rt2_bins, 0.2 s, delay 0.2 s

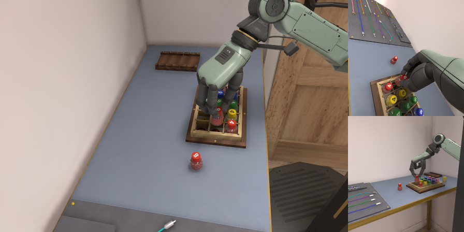R 112 413 102, -2 7 -100, -31 95 7, 13, tips 19 39 149, 31 72 150, 8 71 149, -13 52 68. Base. Camera -350 592 574, 70 -9 -71, -21 -97 -8

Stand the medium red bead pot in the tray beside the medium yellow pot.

0 128 128 128 128 128 128 255 128 128 128 128 128 128 128 128 128 128 128 128 128 128 128
